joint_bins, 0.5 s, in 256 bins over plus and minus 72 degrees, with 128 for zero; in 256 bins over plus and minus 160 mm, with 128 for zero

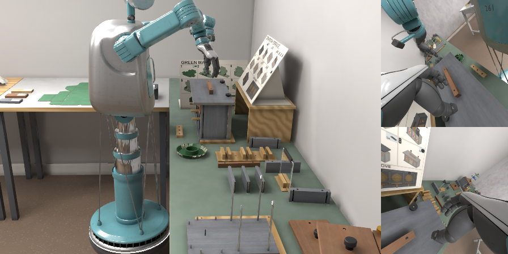R joints 128 15 -115 109 98 -99 149, 424 -125 323, 0 -1 -100, 43 -90 1, 50, tips 15 14 125, 24 79 125, 6 79 125. L joints 103 49 -89 108 115 -62 -30, 423 121 322, 0 0 -100, -7 100 0, 50, tips 16 -15 124, 24 -79 126, 6 -80 125. Torso joints 376. Base. Camera 238 -2033 788, 5 93 -36, 100 -4 2

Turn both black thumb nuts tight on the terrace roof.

done
